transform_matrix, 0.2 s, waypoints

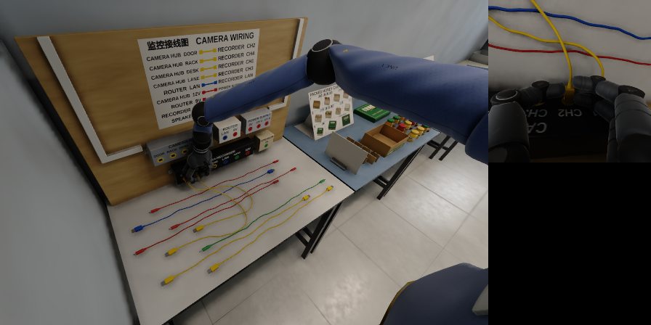R 925 -173 58, 12 9 -99, 11 99 11, 11, tips 0 -18 158, 15 13 159, -15 17 160. Base. Camera 288 185 822, 51 -53 -68, -68 -73 6
matrix: -0.986 0.109 0.123 0.925 0.121 0.988 0.093 -0.173 -0.111 0.106 -0.988 0.058; gripper: 0.011; thumb: 0.000 -0.018 0.158; index: 0.015 0.013 0.159; middle: -0.015 0.017 0.160
base: 0.000 0.000 0.000

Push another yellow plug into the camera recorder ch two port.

matrix: -0.986 0.109 0.123 0.925 0.121 0.988 0.092 -0.173 -0.111 0.106 -0.988 0.058; gripper: 0.027; thumb: 0.000 -0.025 0.159; index: 0.015 0.024 0.160; middle: -0.015 0.023 0.160
